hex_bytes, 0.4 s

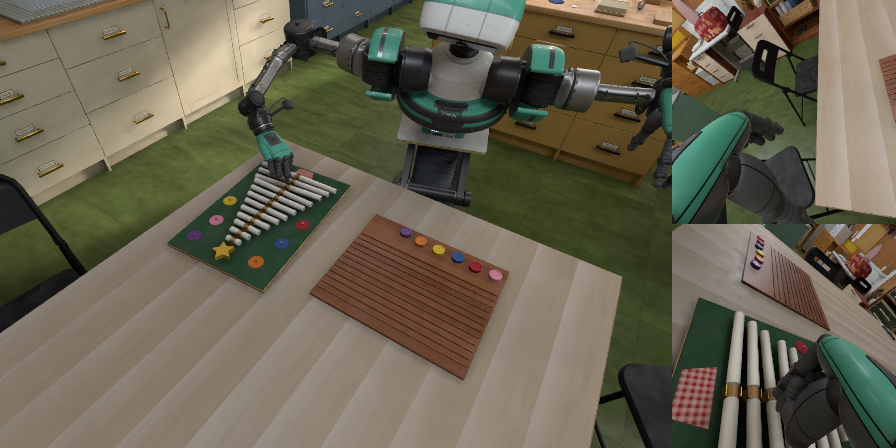R -130 707 905, 10 99 -13, 59 -16 -79, 0, tips 21 44 80, 17 47 124, 6 43 74, -10 40 66, -23 39 60. L 603 441 625, 0 100 0, 8 0 100, 96, tips 15 12 123, 21 -106 124, 4 -106 125, -13 -107 122, -28 -104 102. Base. Camera 760, 1 70 71, 100 -2 0

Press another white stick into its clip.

7F17E48A7800800800FFF800800800800800800800800800800800800800800800800800800800800800000800800800800800800800800800800800800800800800800800800
